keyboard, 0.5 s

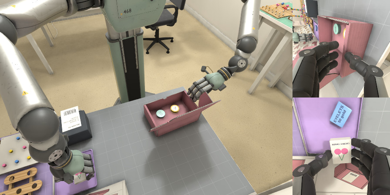R -247 614 170, -1 100 0, 91 1 41, 35, tips 0 -27 144, 23 26 146, 0 27 146, -23 26 147. L 209 600 502, -78 53 -35, 48 85 23, 11, tips 0 16 145, 23 -14 147, 0 -13 147, -23 -13 147. Base. Camera 686, -2 77 64, 100 2 0

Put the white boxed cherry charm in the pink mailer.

R> d23 r47 w25 x15 L> x1
